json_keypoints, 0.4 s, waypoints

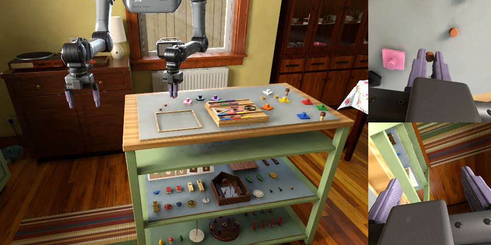R 596 -277 146, 0 0 -100, 0 -100 0, 94. L 320 95 69, 0 0 -100, -37 -93 0, 13. Base. Camera 1576 74 542, -89 5 -45, 6 100 -1
{"right": {"points": [596.5, -277.0, 265.7, 596.5, -220.0, 145.7, 596.5, -334.0, 145.7]}, "left": {"points": [320.3, 95.0, 188.6, 314.2, 79.1, 68.7, 326.4, 110.2, 68.6]}, "base": [0.0, 0.0, 0.000]}

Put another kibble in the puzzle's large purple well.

{"right": {"points": [596.5, -276.8, 265.7, 596.5, -219.8, 145.7, 596.5, -333.8, 145.7]}, "left": {"points": [343.2, 180.1, 213.5, 339.8, 164.9, 93.5, 346.7, 195.9, 93.6]}, "base": [0.1, 0.0, 0.000]}
